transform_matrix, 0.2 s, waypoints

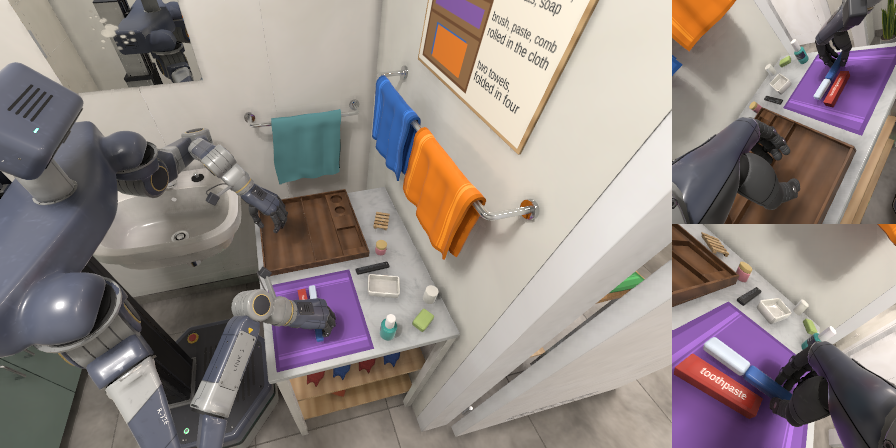R 463 -150 41, 12 1 -99, 99 4 12, 16, tips 15 29 125, 21 60 126, 4 59 125, -12 58 121, -28 56 109. L 371 143 132, 0 0 -100, -87 50 0, 35, tips 15 -22 124, 21 -71 125, 4 -72 125, -12 -73 121, -27 -75 109. Base. Camera 429 -530 850, 15 66 -74, 97 -23 -1
right matrix: -0.042 0.992 0.122 0.463 0.999 0.041 0.008 -0.150 0.003 0.122 -0.993 0.041; gripper: 0.016; thumb: 0.015 0.029 0.125; index: 0.021 0.060 0.126; middle: 0.004 0.059 0.125; ring: -0.012 0.058 0.121; little: -0.028 0.056 0.109
left matrix: -0.497 -0.868 0.000 0.371 -0.868 0.497 -0.003 0.143 0.002 -0.002 -1.000 0.132; gripper: 0.035; thumb: 0.015 -0.022 0.124; index: 0.021 -0.071 0.125; middle: 0.004 -0.072 0.125; ring: -0.012 -0.073 0.121; little: -0.027 -0.075 0.109
base: 0.000 0.000 0.000

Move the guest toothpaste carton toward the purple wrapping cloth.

right matrix: -0.055 0.991 0.121 0.461 0.998 0.054 0.010 -0.151 0.004 0.122 -0.993 0.030; gripper: 0.001; thumb: 0.015 0.042 0.122; index: 0.020 0.053 0.124; middle: 0.004 0.056 0.124; ring: -0.012 0.057 0.120
left ring: -0.013 -0.073 0.121
